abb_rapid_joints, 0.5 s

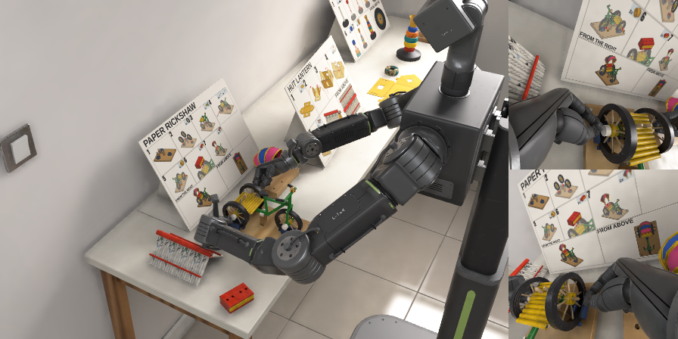R joints 37 29 -66 82 58 -19 72, 543 16 834, -6 89 -44, 97 -5 -24, 0, tips 12 36 105, 14 45 106, 5 37 62, -9 33 55, -18 33 50. L joints 38 43 -53 69 108 -48 30, 549 179 835, -24 -89 -39, -85 0 53, 0, tips 8 -40 102, 17 -39 104, 5 -37 58, -8 -35 51, -18 -33 46. Torso joints 760. Base. Camera -133 1268 1984, 39 -70 -60, -88 -48 0
T_ROB_R: MoveAbsJ [37.1,29.0,-65.6,82.4,57.7,-19.0,71.9], vmax, fine, tool0;
T_ROB_R: g_MoveTo 0.0;
T_ROB_R: Set_thumb [12.5,36.0,104.8];
T_ROB_R: Set_index [13.8,45.0,105.6];
T_ROB_R: Set_middle [5.2,36.6,62.0];
T_ROB_R: Set_ring [-8.6,33.3,55.1];
T_ROB_R: Set_little [-18.0,32.8,49.7];
T_ROB_L: MoveAbsJ [37.9,43.1,-53.2,69.0,108.2,-47.8,29.8], vmax, fine, tool0;
T_ROB_L: g_MoveTo 0.0;
T_ROB_L: Set_thumb [8.1,-39.5,102.2];
T_ROB_L: Set_index [17.3,-39.1,104.5];
T_ROB_L: Set_middle [5.1,-36.8,57.8];
T_ROB_L: Set_ring [-8.0,-35.0,51.2];
T_ROB_L: Set_little [-17.9,-33.2,46.2];
Set_torso [760.1];
Set_base [0.0,0.0,0.0];

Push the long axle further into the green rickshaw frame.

T_ROB_R: MoveAbsJ [36.6,27.3,-64.7,81.7,55.4,-19.8,73.0], vmax, fine, tool0;
T_ROB_R: g_MoveTo 0.3;
T_ROB_R: Set_thumb [13.4,41.5,102.6];
T_ROB_R: Set_index [14.7,41.0,103.7];
T_ROB_R: Set_middle [5.2,36.7,57.7];
T_ROB_R: Set_ring [-8.6,33.8,51.5];
T_ROB_R: Set_little [-17.7,32.8,46.3];
T_ROB_L: MoveAbsJ [37.8,42.7,-53.6,69.6,107.4,-47.1,30.8], vmax, fine, tool0;
T_ROB_L: g_MoveTo 0.1;
T_ROB_L: Set_thumb [10.0,-41.0,101.7];
T_ROB_L: Set_index [17.4,-37.9,103.7];
T_ROB_L: Set_middle [5.1,-36.8,58.6];
T_ROB_L: Set_ring [-8.0,-33.9,52.7];
T_ROB_L: Set_little [-17.9,-33.2,47.2];
Set_base [-0.1,-0.1,0.0];
